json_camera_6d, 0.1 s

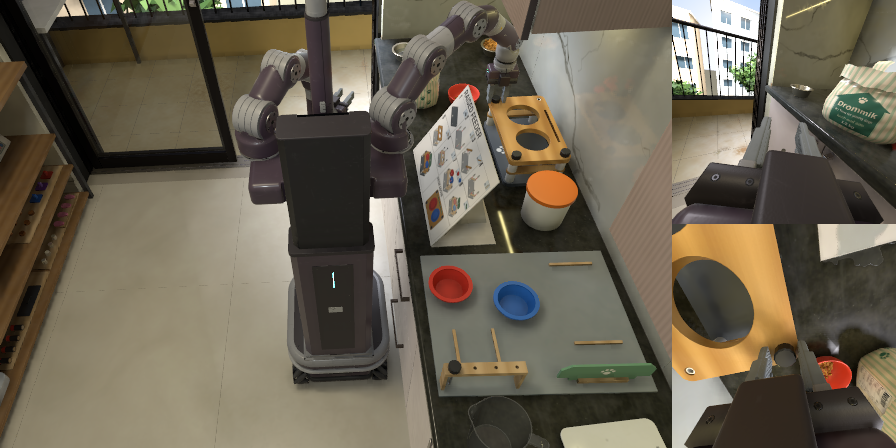R 547 -429 1808, 4 65 76, -100 1 4, 38. L 37 -483 1976, 45 -69 56, 89 33 -31, 36. Base. Camera 1260, -4 -64 -77
{"right": {"position": [0.547, -0.429, 1.808], "rotation": [-0.018, 0.762, -0.647, -0.999, 0.010, 0.039], "gripper": 0.038}, "left": {"position": [0.037, -0.483, 1.976], "rotation": [-0.032, -0.641, -0.767, 0.893, 0.327, -0.310], "gripper": 0.036}, "base": [0.000, 0.000, 0.000]}

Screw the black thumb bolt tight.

{"right": {"position": [0.547, -0.429, 1.808], "rotation": [0.095, 0.757, -0.646, -0.995, 0.101, -0.028], "gripper": 0.043}, "left": {"position": [0.037, -0.483, 1.975], "rotation": [-0.033, -0.641, -0.767, 0.893, 0.327, -0.311], "gripper": 0.036}, "base": [0.000, 0.000, 0.000]}
